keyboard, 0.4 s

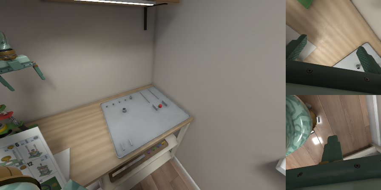R 305 959 -93, 11 98 17, 91 -17 37, 0. L -581 250 424, 0 100 0, 47 0 88, 110. Base. Head 20 38. Camera 1425, 0 61 79, 100 0 0

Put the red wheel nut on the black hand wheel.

B 59 -66 -2.0
